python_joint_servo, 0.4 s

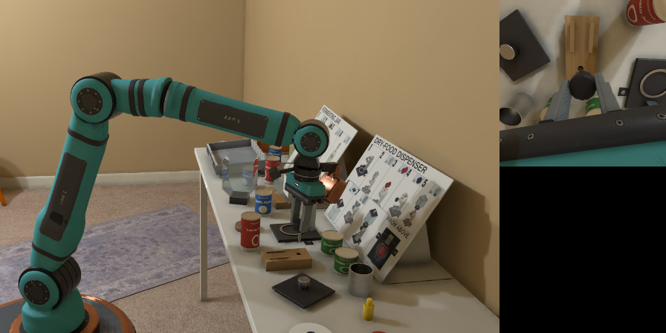R joints 45 15 87 -3 82 -37, 572 -522 112, -9 1 -100, 12 99 0, 34. Camera -195 -1412 644, 54 78 -31, 83 -56 3
arm.servo_j([0.781, 0.259, 1.512, -0.051, 1.439, -0.649])
arm.gripper.move(0.034)

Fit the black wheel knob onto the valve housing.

arm.servo_j([0.815, 0.106, 1.667, 0.180, 1.162, -0.725])
arm.gripper.move(0.000)
